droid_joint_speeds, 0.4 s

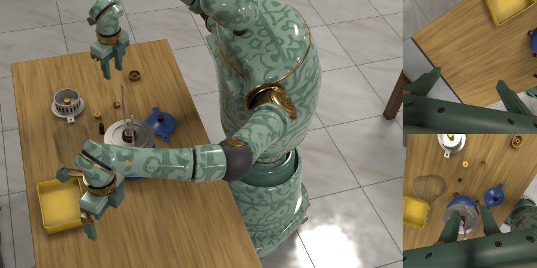R joints 138 23 -99 96 -97 111 -92, 502 -74 281, -1 -1 -100, -80 -60 1, 39. L joints 142 47 -120 63 155 -122 12, 606 419 289, -1 -1 -100, -66 -75 2, 110. Torso joints 169. Base. Camera 636 1118 1361, -22 -62 -75, -96 28 5

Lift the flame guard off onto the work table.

[0.12, -0.64, 0.10, -0.63, 0.11, 0.16, -0.24, 0.65, 0.00, 0.00, 0.00, 0.00, 0.00, 0.00, 0.00, 0.00, 0.000, 0.000, 0.000, 0.000]
